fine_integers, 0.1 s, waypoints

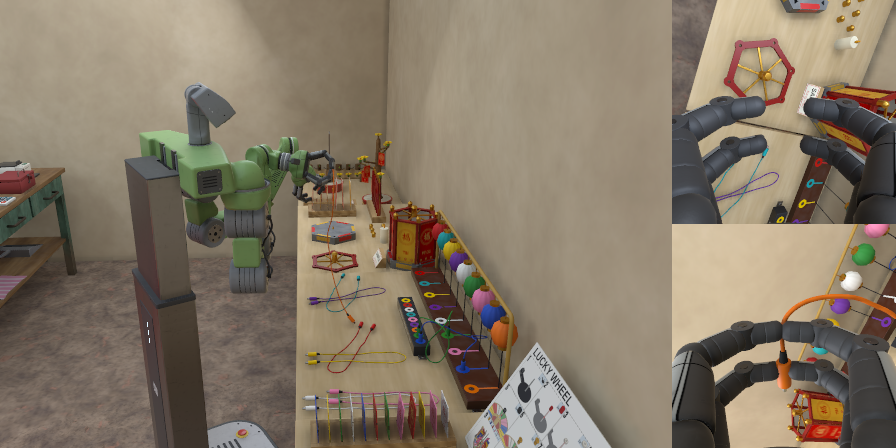R 465 -31 508, 78 -61 -15, -34 -22 -91, 0, tips 19 -7 130, 18 6 130, -18 10 128, -18 -11 128. L 597 358 298, 49 16 -86, 87 -11 48, 28, tips 18 22 131, 18 -22 131, -18 -22 131, -18 22 131. Base. Camera -511 -1654 1019, 48 80 -34, 86 -52 0
46459,-3053,50784,-13083,17152,-17956,0,1888,-675,13023,1842,550,13040,-1842,1031,12831,-1842,-1120,12836,59667,35763,29771,20662,19270,7088,2812,1842,2202,13058,1842,-2210,13091,-1842,-2209,13091,-1842,2211,13086,0,0,0

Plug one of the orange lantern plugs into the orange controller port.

47200,-2297,55279,-12195,17146,-19119,0,1850,1538,11017,1842,-2745,9810,-1842,-2009,10216,-1842,1949,10215,59619,35739,29810,20857,19152,6980,2848,1842,2209,13106,1842,-2200,13098,-1842,-2200,13098,-1842,2187,13117,8,24,0
